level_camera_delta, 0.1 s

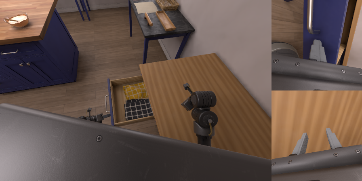R 322 607 268, 14 92 35, 75 -33 57, 50. L -208 822 245, 74 52 43, 59 -81 -3, 0. Base. Head 11 60. Camera 1538, 0 87 50, 100 0 0

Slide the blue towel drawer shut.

R501501501500500500500 L536502506501502495501
